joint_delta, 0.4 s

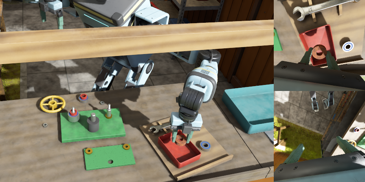R joints 125 28 -59 120 -65 116 -80, 347 -111 1124, 0 0 -100, 0 100 0, 110. L joints 118 91 -86 79 -91 94 -153, 384 679 950, 1 0 -100, -63 77 -1, 45. Torso joints 400. Base. Camera 1189 995 1848, -64 -44 -63, -62 78 10

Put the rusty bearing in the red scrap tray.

L498498502490497499491490 B500500500
